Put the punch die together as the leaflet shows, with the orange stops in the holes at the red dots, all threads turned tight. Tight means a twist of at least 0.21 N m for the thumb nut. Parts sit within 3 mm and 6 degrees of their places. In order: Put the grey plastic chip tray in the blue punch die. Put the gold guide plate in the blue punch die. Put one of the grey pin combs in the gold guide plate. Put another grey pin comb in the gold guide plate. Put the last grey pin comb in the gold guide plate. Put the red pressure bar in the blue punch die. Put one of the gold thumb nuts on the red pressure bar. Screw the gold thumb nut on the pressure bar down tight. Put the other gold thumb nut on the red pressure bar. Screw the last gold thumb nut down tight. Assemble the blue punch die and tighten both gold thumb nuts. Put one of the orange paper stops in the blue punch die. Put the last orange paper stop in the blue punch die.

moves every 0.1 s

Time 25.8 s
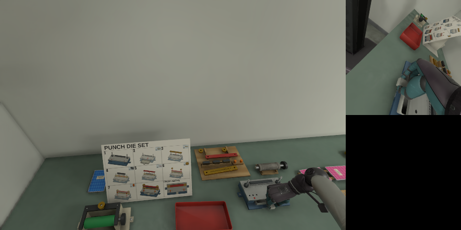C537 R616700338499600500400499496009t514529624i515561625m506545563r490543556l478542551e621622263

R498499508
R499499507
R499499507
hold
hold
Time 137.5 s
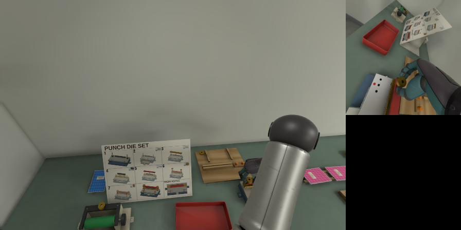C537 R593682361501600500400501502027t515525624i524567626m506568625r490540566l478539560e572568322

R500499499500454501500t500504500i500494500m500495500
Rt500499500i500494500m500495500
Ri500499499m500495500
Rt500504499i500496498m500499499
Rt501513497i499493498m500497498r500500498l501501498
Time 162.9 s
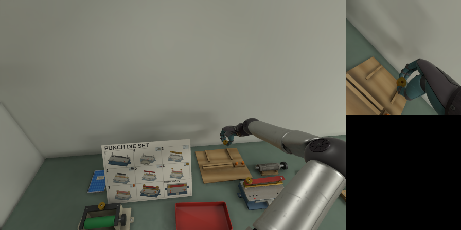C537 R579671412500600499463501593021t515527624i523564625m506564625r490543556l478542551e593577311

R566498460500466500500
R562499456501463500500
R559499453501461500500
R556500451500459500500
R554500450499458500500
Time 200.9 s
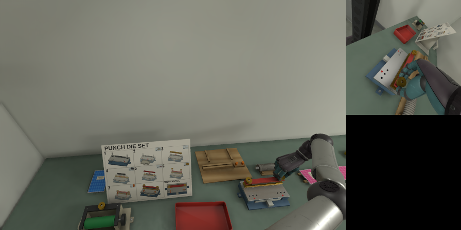C537 R635682365500600500402500481024t515526624i524565625m506565626r490540566l478539560e610616305

R500500499500541500500t501513497i499492498m500494497e523492450
R500499499501559500500t502514496i499492498m500493497r500500497l501501497
R499499500501567500500t504515496i498491498m500491497r500500497
R499499501501570500500t504515496m499488496l500500498
R499498501501569500500t504516495i498490497m499487495r499500497l500500498
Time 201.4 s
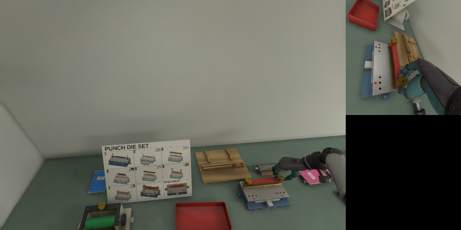C537 R635684365501600499418501557020t514529624i524563625m507566625r491540561l479540555e619609278

R500498500501558500500m499488496l500500498
R500499500502543500500r500501497l500501498
R501499500502531500500e495477483
R501499500501526500500r500501498l500501498
R501498500501524499500
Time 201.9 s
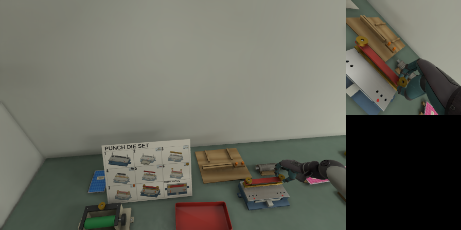C537 R634683365499600500470500595020t514528624i524562625m506565625r490541557l479541553e618595265

R501498500500524499500
R501499500500531499500t505518495r500501499
R500500500500540499500
R500499500500545499500
R501499499500537499500r499502499
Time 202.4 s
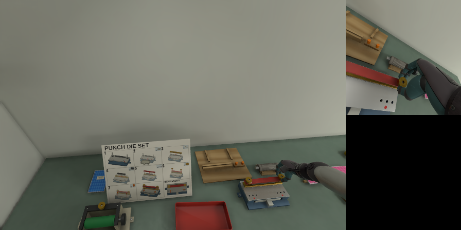C537 R634683366500600499519501598020t513528624i524561625m506565625r490542556l478541551e609575274

R501498499500525499500
R501498498500517500500
R501499498500514500500
R501499498500513500500t507518495
R501499498500513499500
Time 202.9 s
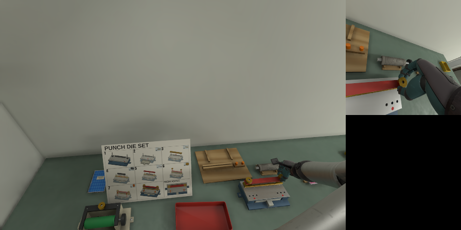C537 R634683365499600500548500588020t513528624i524561625m506565625r490543556l478541551e597564289

R499499499500497500500
R499499499500492500500
hold
hold
hold
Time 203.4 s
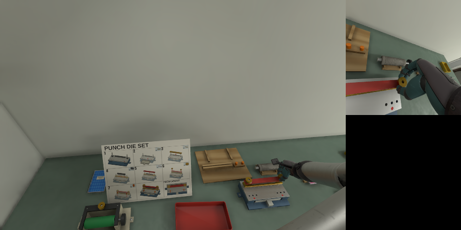C537 R634683366499600500545500589020t516528624i524562625m506565625r490543556l478541551e598565287

R499499499500498500500t502510498i499495499m500494498
R499500499500494500500t500501500i500499500m500499500
R498500499500479500500t500498500i500502500m500502500e529525465
R498500498499464499500t500497500i500504500m500504500
R500499498500451499500t500494500i500509500m500507500r500499502l500500502
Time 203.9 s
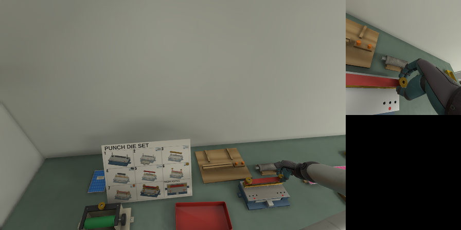C537 R634683365500600499525501597024t516526624i524564625m506567626r490543556l478541551e607572277

R502497498501444500500i500509500m500506500r500498504
R502497498502441500500t499497500i499506500r501497505l501498505
R501498498501440501500m500501500r500499506l501499503
R500499499501440501500l500499502
R499500499500440501500r500500504l500500502
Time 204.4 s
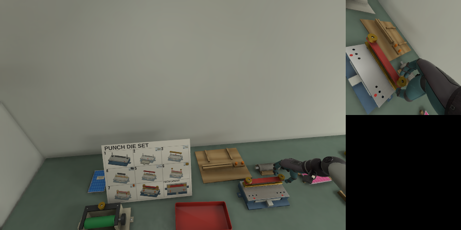C537 R635683365501600500441501581036t515521624i523572625m506573626r490541563l478540556e619602269

R499500500500440501500r500500502
R498500500499440500500r500500502
R498499500499440500500r500500502l500500502
R497499500499440500500t500502500i500498500m500497500l501499502
R497498500499454500500t500505500i500495500m500494500
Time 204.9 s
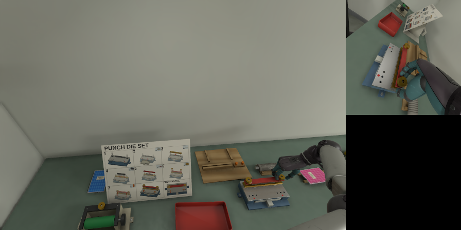C537 R635683365500600501400500502035t515522624i523572625m506572626r490541566l478540559e613614297

R497498500499474500500
Rt500504500i500495500m500494500
Rt500504500i500495500m500494500
Rt500499500i500495500m500494500
Ri500495500m500499499
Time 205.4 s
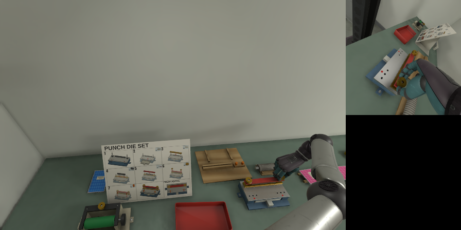C537 R634683365500600500402500480024t515525625i524564625m506565626r490541566l479539559e609615305

Rt500504499i500499499m500497498
Rt502521494i499493497m499490495r500500498l500500499
Rt503532489i498486495m499483493r500500497l500500497
Rl501500497
Rt503528490r500500497
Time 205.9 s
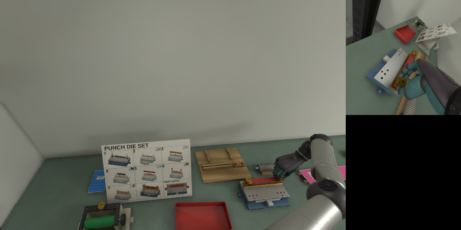C537 R634683365500600500402500480020t515528624i524562625m506564625r490540564l479539557e609615305

Rr500500497l501501498
Rl500500498
Rr500500497l500500498
Rt503529489r500500497l500500498
hold
Rt503531488i497486495m500483492r500501497l500501498
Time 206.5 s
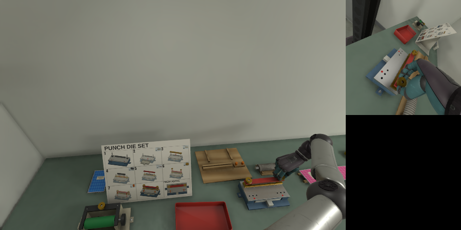C537 R634683365500600500402500480020t515528624i524562625m506564626r490540559l479540553e609615305

hold
Rm499482492
Rt503535485i498484494m498481491r499501499l500501499
Rt504539482i497482492m498479489
Ri497481492l500501499
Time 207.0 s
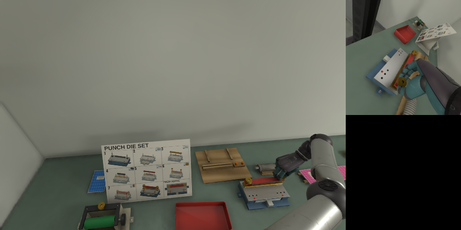C537 R634683365500600500402500480020t515528624i523562625m505564625r490542557l478541551e609615306

Rr500501499
hold
R498499500500506500500r500501499
R499499500500522500500e513498474
R499499500501538499500
R499499500501549499500
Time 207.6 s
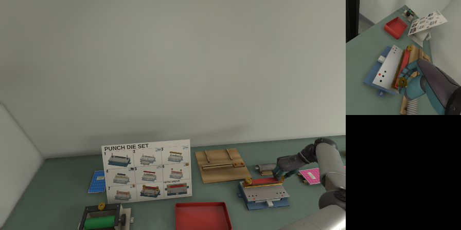C537 R634684365501600499400501508019t511529624i524562625m505564625r490543556l478541551e613615298

R499499500501553500500
R499498501501554501500
R499498501501554500500t510538482i497482493m500478489
R499498501501554500500
R499499501501554500500
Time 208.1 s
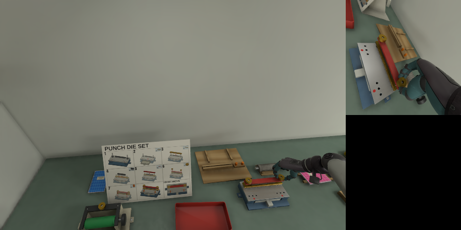C537 R634684366500600499437501578018t508528623i525560624m512564625r490543556l478541551e619605273

R499499499501554500500t514539482e493459468
R499498499501554499500
R499499500501554499500t520539482m493477489
R498499499501553500500t521539481i496485493m493477488
R498500499501550500500t522540481
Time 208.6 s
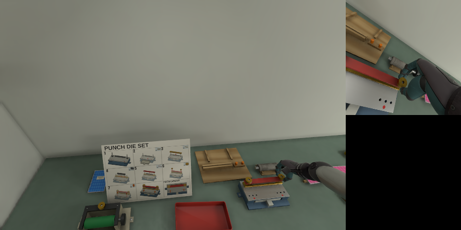C537 R634683366500600500513500599017t505529623i525559624m512564625r490543556l478541551e612581270

R498500498500547500500t523540480m493476487
R497500498500543499500
R498499498499541499500t525540480m494475487
R498499498499539499500
R499499499500499500500
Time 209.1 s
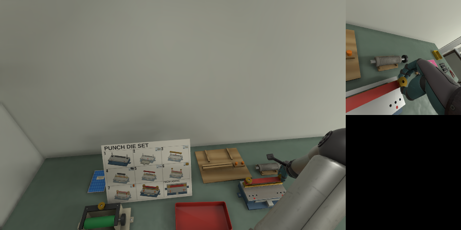C537 R635683365500600500568500573015t506532622i526562625m504563626r490543556l478541551e586560301

Rt524538481i495482492
Ri494478491m502478489
hold
Rt518536481i494473489m502486493
Rt515534484i495476490m501488493
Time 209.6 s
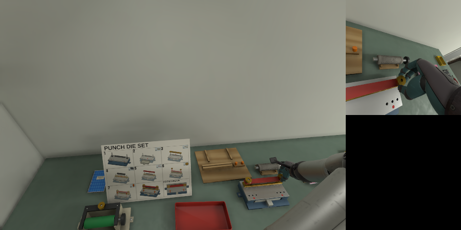C537 R635683365500600501555499584015t513531623i526565625m504558624r490543556l478541551e593562293

R494499504t508516495i497489497m501494497
R494498504t499500500i499501500m499500500
Rt500498500i499503500m500502500
Rt501496500i500505500m500503500
Rt503489500i500510500m500512500r500498502l500499501
Rt504489501i499508500m502513500r500498506l501498505
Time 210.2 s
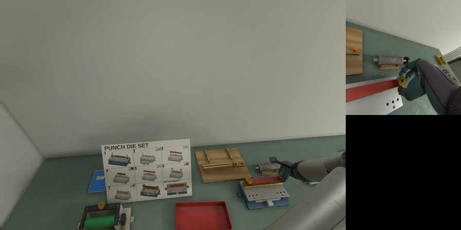C537 R635683365500600501555500583027t513526624i526571626m503565625r490542556l478541551e592562294

Ri498503500m502513499r500500505l500499504
Rt501498501m503504500r500499503l500499503
Rt500501500i499498500m502500500r500500502l500500502
Rt500502500m501497501r500500502
R500499499r500500502l501500502
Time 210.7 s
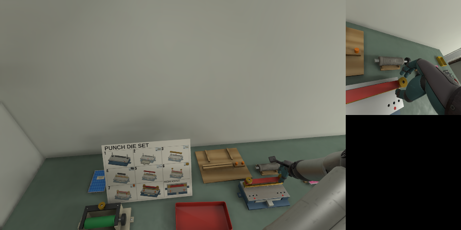C537 R634683366499600500555500584040t515519624i524574626m506574625r490541562l478540556e593562294

Rt500501500m500499500r500500502
Rr500500502l500500502
R500499499r500500502l500500502
hold
Rr500499501
R499499499500499500500t500502500i500498500m500499500
R499499499500497500500t500506499i499496499m500497499
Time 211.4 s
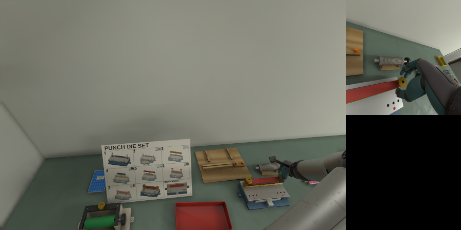C537 R635683366499600500554500584038t515520624i524573626m506573625r490540566l478539559e593562294

R499500498500494500500t500501500i500498500m500499500
R500500498500488500500
R500499498499485499500t500503500i500496500m500496500
R501498498500488499500i500495500m500496500
Ri500495500m500496500
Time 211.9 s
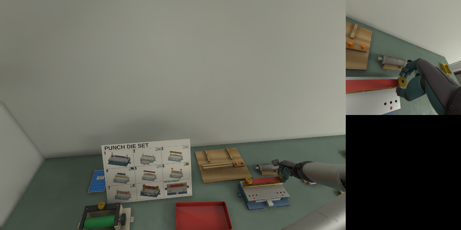C537 R635683365500600499541501591028t515525624i524568625m506569625r490540566l478539559e600566285

Rt500504500i500495500m500496500
Ri500495500m500496500
Rt499498500i500499500m500496500
Rm500496500
Rt501511497i499493498m500496498
Rt503528491i498485495m500489495r500500498l501500498
Rt503531490i498484495m500487494r500500497
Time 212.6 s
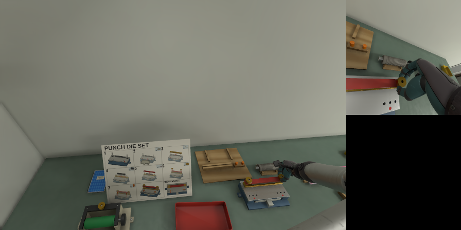C537 R635683365500600500539500592021t515527624i524564625m506564625r490540565l478539559e601567283

Rl501501497
Ri497484494r500500497
Rr500500497l501500498
Rl500500498
Rr500500497l500500498
hold
Rr500501497l500501498
hold
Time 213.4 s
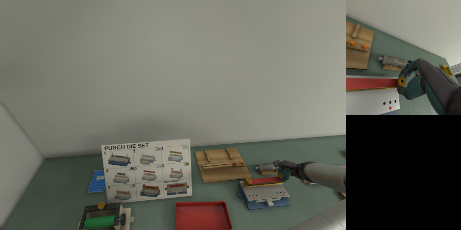C537 R635683365500600500539500592020t514528624i524564625m507563625r490540559l479540553e601567283

R498500499500509500500
R497501499499521500500t505528490r500501499l500501498
R497501499499532500500t505529488
R498500499500537500500t508533486i497482493m499484493
R499500498500539500500t511536484i497481493m498481491r499501499
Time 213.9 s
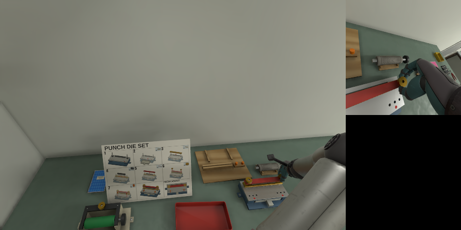C537 R634683365499600499566501575020t509529623i524562625m507566625r490542557l478542551e585560303

R500500498500540499500t514538482i497480492m498479490
R501500497499541499500i497482493m499478490r500501499
R501499496499538499500
R500499497499530499500m499477489
R500499497500523499500
